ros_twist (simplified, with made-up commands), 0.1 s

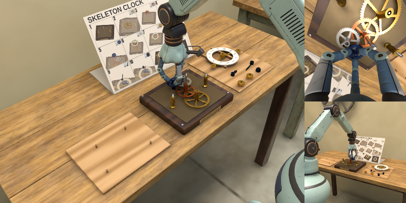R 496 -160 81, -2 0 -100, 12 99 0, 23, tips 0 -19 147, 18 10 147, -17 10 147. Base. Camera 60 620 758, 42 -62 -66, -84 -54 -3

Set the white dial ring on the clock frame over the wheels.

twist: {linear: {x: 0.000, y: 0.000, z: 0.066}, angular: {x: 0.00, y: 0.00, z: 0.00}}
gripper: {position: 0.026}
thumb: {thumb_x: 0.000, thumb_y: -0.021, thumb_z: 0.000}
index: {index_x: 0.020, index_y: 0.008, index_z: 0.000}
middle: {middle_x: -0.019, middle_y: 0.011, middle_z: -0.002}
cmd_vel: {linear: {x: 0.000, y: 0.000}, angular: {z: 0.00}}
